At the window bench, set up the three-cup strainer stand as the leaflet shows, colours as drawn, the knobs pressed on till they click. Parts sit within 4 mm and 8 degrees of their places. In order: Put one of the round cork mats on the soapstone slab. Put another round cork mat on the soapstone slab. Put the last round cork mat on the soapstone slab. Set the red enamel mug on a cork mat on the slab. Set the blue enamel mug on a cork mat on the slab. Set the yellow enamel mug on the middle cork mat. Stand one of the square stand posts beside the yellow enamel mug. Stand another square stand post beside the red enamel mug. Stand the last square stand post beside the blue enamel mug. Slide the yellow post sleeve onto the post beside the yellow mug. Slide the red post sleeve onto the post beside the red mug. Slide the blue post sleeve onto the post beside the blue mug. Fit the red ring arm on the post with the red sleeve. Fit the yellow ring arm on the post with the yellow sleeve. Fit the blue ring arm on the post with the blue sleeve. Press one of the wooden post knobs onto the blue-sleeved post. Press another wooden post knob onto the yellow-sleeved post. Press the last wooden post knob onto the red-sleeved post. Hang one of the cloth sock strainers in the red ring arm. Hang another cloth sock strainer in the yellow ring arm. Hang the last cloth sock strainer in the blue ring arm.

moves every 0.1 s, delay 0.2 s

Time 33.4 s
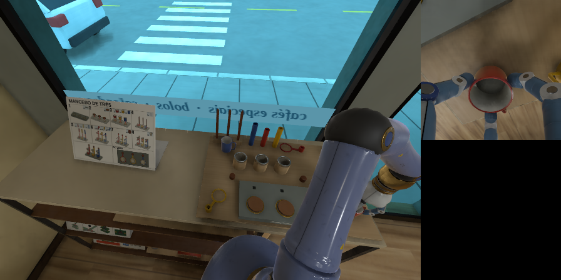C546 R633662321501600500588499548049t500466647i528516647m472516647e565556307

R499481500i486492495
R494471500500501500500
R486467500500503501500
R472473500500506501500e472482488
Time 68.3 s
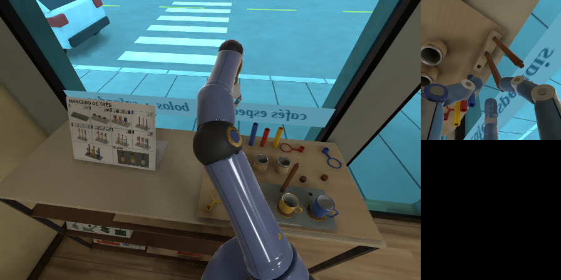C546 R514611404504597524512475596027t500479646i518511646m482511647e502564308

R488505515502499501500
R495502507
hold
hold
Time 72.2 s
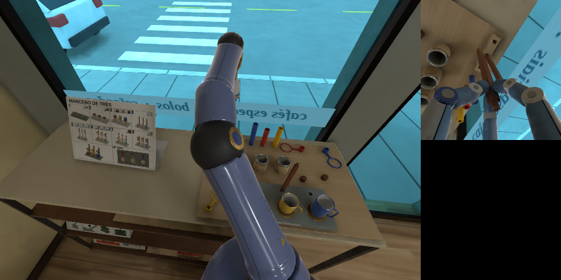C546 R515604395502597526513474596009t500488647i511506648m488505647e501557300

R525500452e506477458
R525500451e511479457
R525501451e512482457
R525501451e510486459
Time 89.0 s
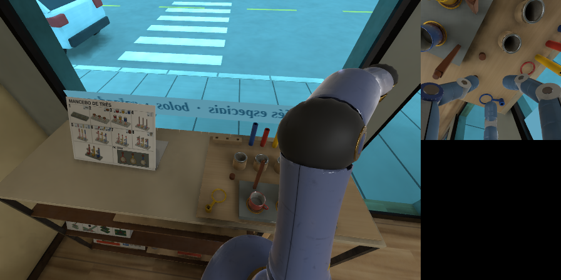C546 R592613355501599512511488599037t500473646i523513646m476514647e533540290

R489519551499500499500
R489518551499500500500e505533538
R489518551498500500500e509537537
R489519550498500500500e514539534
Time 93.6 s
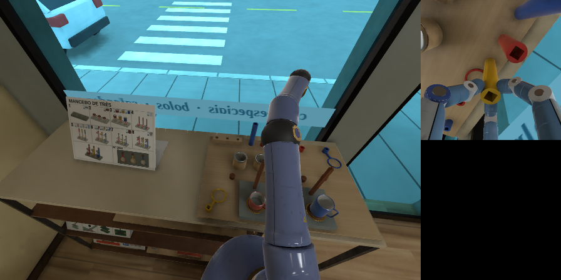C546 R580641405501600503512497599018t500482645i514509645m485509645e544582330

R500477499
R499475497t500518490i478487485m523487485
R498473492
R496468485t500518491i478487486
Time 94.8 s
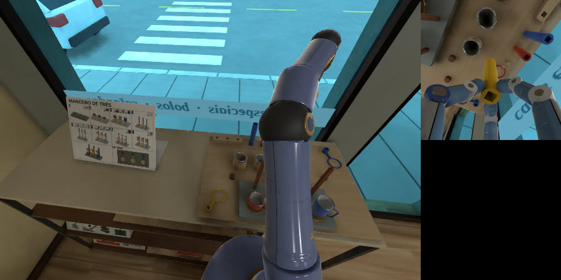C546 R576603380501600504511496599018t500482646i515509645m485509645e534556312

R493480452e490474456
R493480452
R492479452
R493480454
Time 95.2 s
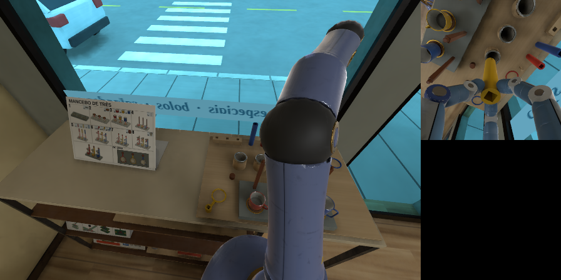C546 R573594360501600504511496599018t500482646i515509645m485509645e528543293

R494483459
R496490469498500501500
R498498480e544497468
R499501490498500500500e526500484
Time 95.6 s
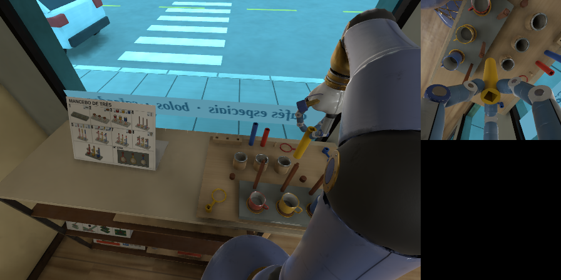C546 R570586342502600504510496599018t500482646i515509645m485509645e536533267

R499500496e509500495
Re501500500
hold
hold
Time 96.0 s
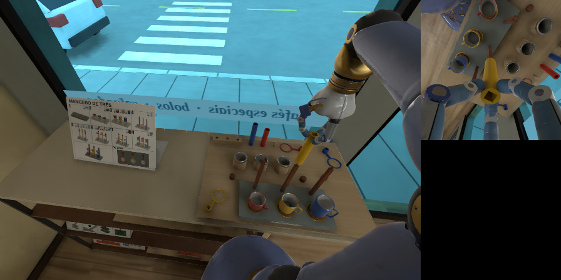C546 R570586337501600503510497599018t500482646i515509645m485509645e550533257

R500505501499501501500
R501512501499502501500
R500516501
R501519499
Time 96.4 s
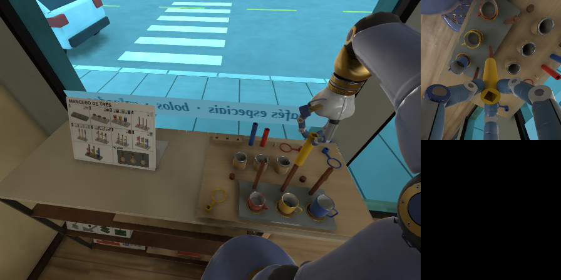C546 R570588338500600501512498599018t500482646i515509645m485509645e548532259

R501527499
R500536500t500517491m521487486
R500542501
R500545501
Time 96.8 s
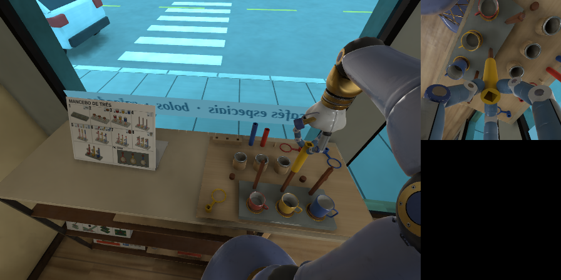C546 R570599338500600501512499599018t500482646i515509645m485509645e548532259

R500546501
R500545500
R501541500
R501535500
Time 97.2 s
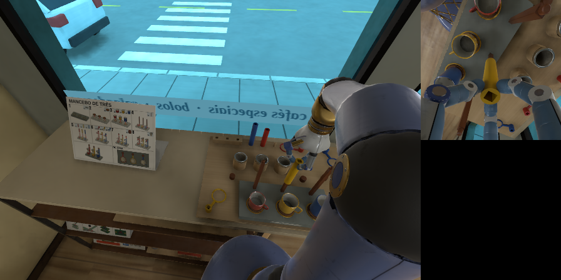C546 R570619338500600501512499599019t500482646i514508645m485508645e537533266

R500526501
R500516500
R501507499
hold
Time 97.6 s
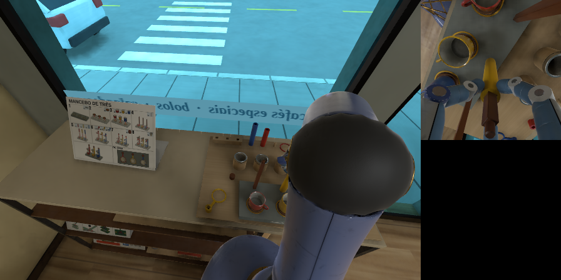C546 R570633338500600501512499599019t500482646i514509645m485508645e530535275

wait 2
Rt500509496i489493494m511493494
R499500500t500499500i499500500m501500500
Ri501500500m499500500
R500498500t500499500i501501500m499501500
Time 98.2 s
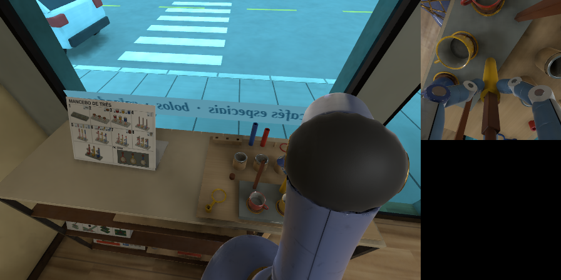C546 R570634338500600501512499599019t500481646i515509645m485508645e530536276

R501490500t500499500i501501500m499501500e500499496
R501480500t500498500i502501500m498501500
R500468500t500494500i506503500m494503500
R500459500
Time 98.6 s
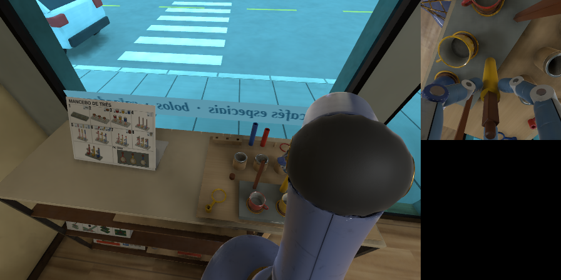C546 R571629338500600501512499599025t500479646i517510646m483510646e531535273

R500456501m496503500
R500459503i503502501
R499472511499501500500m499501501e479504515
R497487522e458510538
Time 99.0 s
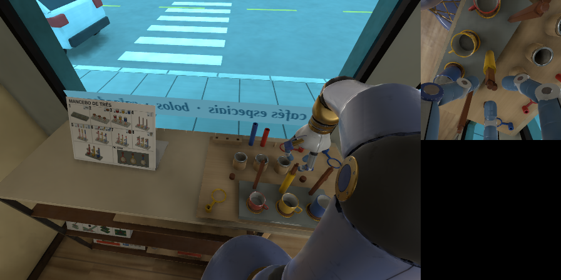C546 R570613338500600502512498599036t500474646i522513646m478513646e538533265

R495504535500501500500e463516551
R499516542500502500500e475521555
R500520546500503500500e485525554
R497521548e492527550
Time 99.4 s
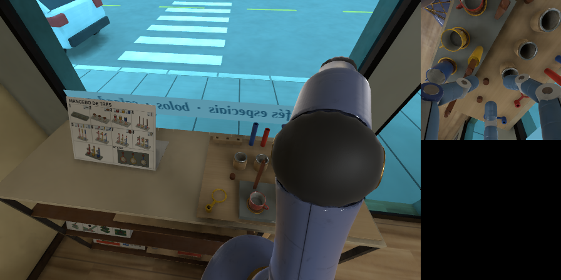C546 R569611352501600501514499599038t500473646i523514647m477513647e525539284

R497522548501502500500
R498522548501502500500
R498522549501502500500
R497522549501502500500
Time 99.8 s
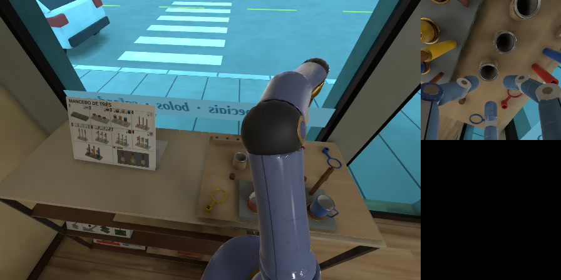C546 R568619370500600499517501598038t500473646i523514647m477513647e523548300

R497521548502502500500
R498521548502502500500
R498520545501502500500
R498519541
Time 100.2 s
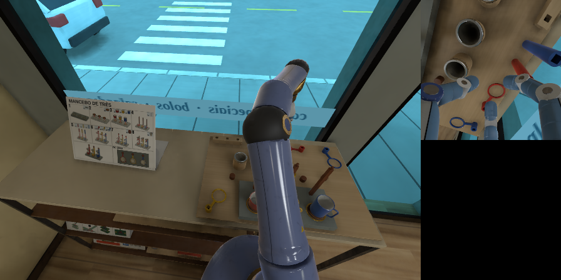C546 R567628390501600499520501598038t500473646i523514647m477513647e528563317

R498516529
R499513517502501501500
R499507508
hold
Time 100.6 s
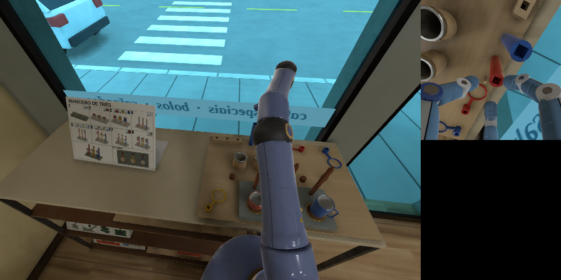C546 R566635405501600499522501598038t500473646i523514647m477513647e538579329

hold
hold
R500508501
R500517502e493507502
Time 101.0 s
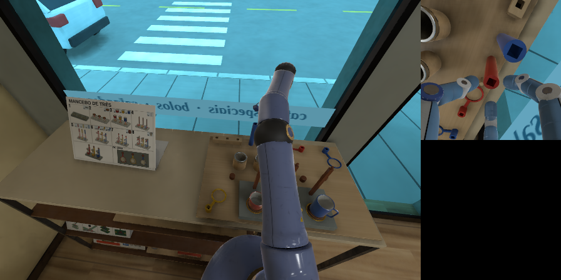C546 R566636406500600500523500597038t500473646i523514647m477513647e539581330

R500519501
R500517500
R500510500
R500503500
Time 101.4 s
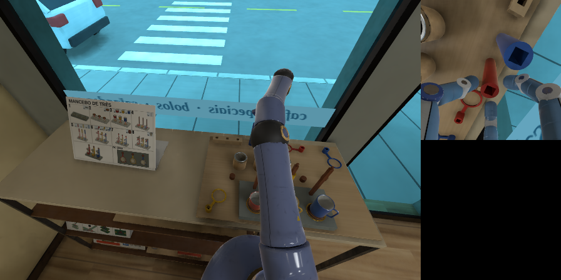C546 R566643407500600500523500597038t500473646i523514647m477513647e537583331

hold
hold
Rt500504501i495497500m505497500
Rt500510501i491495500
Rt500507501i495497500m505497500
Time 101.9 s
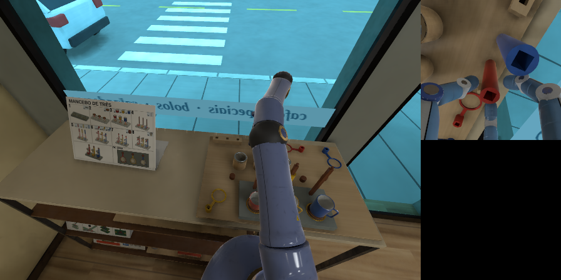C546 R566645407500600501523499597038t500473646i523514647m477513647e536583331

Rt500506500i495497500m505497500
R500500500t500503498i496498498m505497498
Rt500508496i490494495m510494495
Rt500511494i486492492m515492492
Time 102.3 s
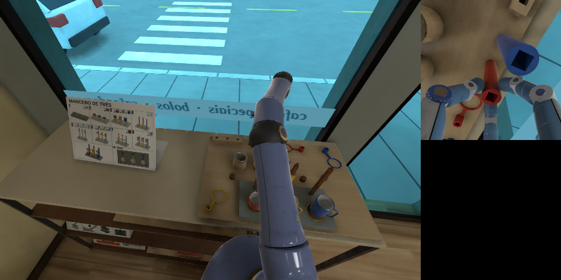C546 R566645407500600501523499597024t500481647i517510647m482510647e536583331

Rt500511495m514492493
R500495500t500512495i485492492m516491492
R500486500t500513494i483491491m517490490
R500479499
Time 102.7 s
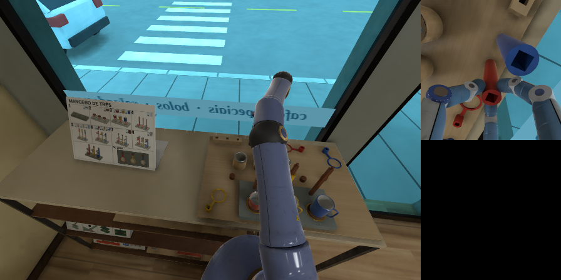C546 R566645407500600501523499597020t500483646i516509646m484509646e536583331

R500477499m516490491
R499475497t500512494i484491491
R498470492
R496464485
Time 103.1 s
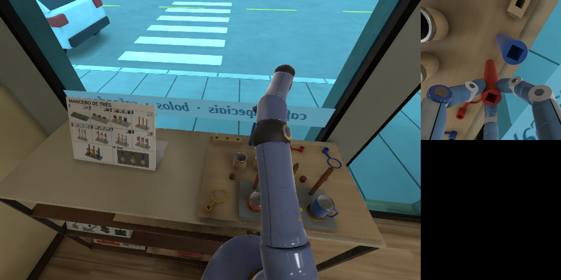C546 R566637407500600501523499597019t500483646i515509646m484509646e538582330

R494460478
R490461470t500512495i485492492m515491492
R487465463e472464471
R485470459
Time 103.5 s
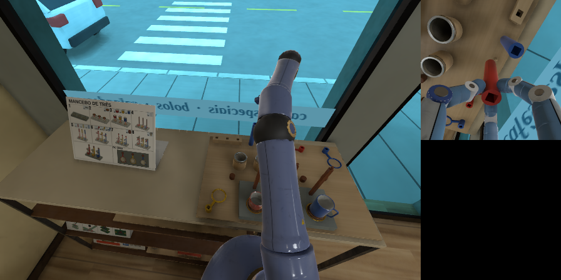C546 R564622401500600501523499597019t500483646i515509646m484509646e536572325

R484475457t500511495
R484477455i486492493
R484478455t500510495i486493493m514492493
R483478454e488472454
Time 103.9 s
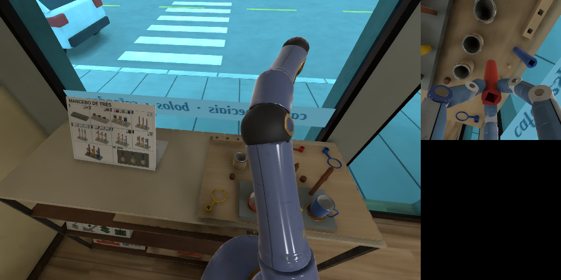C546 R558609384500600502522498597019t500483646i515509646m484509646e524556310

R483478455m513492493
R483478455i487493493
R484478455
R485480459
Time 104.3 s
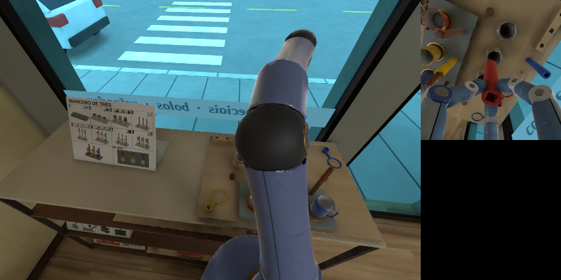C546 R551599364500600502522498597019t500483646i515509646m484509646e519542288

R488484468498499500500e527487461
R490488474e552490468
R493494480498500500500e567496478
R497499486e557502489
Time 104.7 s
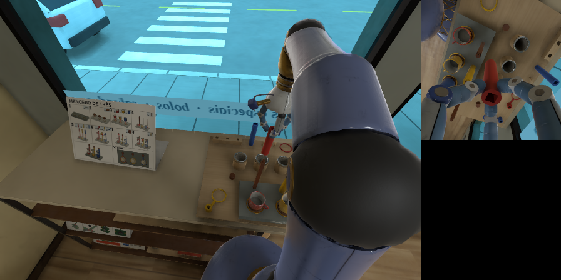C546 R544590346500600501522499598019t500483646i515509646m484509646e537533263

R497500493e531503496
R497500497
hold
hold
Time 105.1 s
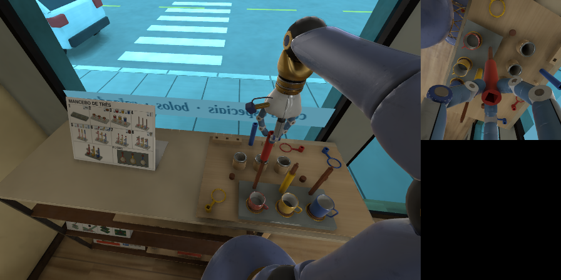C546 R543589341500600501522499598019t500483646i515509646m484509646e553533260

R500505499501501499500
R500511498502502498500
R501515498502502499500
R500518499
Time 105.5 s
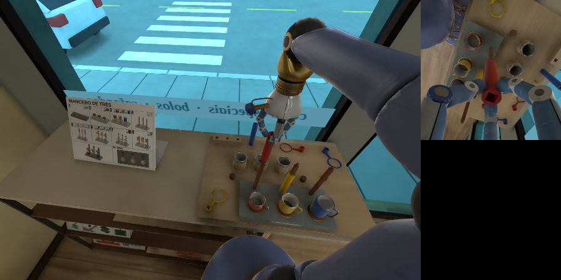C546 R543590341501600501522499597019t500483646i515509646m484509646e553533260

R500527500
R500536500e499500502
R500542500e495499504
R500545500e488498506
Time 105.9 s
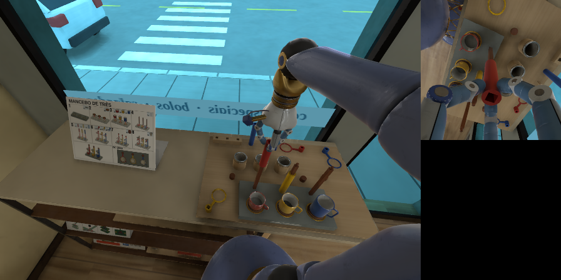C546 R543599340502600502524497597019t500483646i515509646m484509646e555533259

R500545500e480498508
R500543500e493501511
R500540501e515504514
R501537502i486493493m514491492
